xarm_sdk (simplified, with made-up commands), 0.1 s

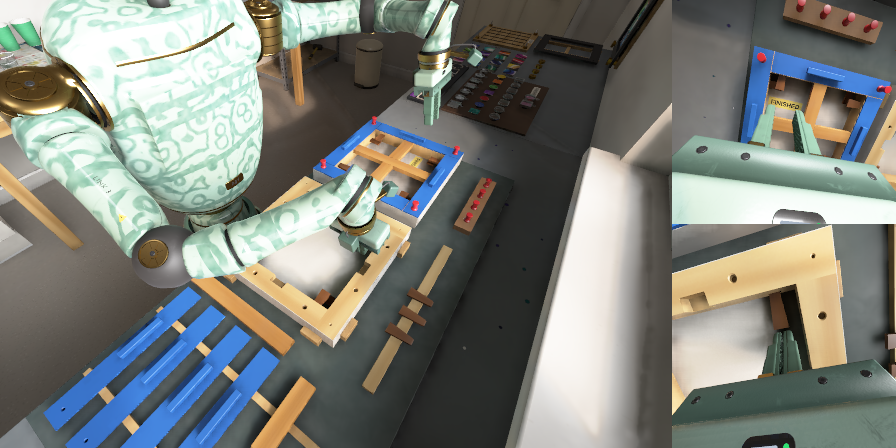R 550 3 34, 0 26 -97, 100 -1 0, 2. L 523 368 163, 22 0 -98, -1 -100 0, 26. Base. Camera 720 -350 562, -36 54 -76, 82 57 1
right.set_servo_cartesian([550.0, 3.2, 34.4, -180.0, -14.9, 89.5])
right.set_gripper_position(16)
left.set_servo_cartesian([523.1, 367.7, 163.2, -179.9, -12.5, -0.3])
left.set_gripper_position(201)
base.move(0.0, 0.0, 0.0)

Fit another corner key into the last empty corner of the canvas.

right.set_servo_cartesian([550.3, 3.3, 34.1, -180.0, -14.9, 89.6])
right.set_gripper_position(0)
base.move(0.0, 0.1, 0.0)
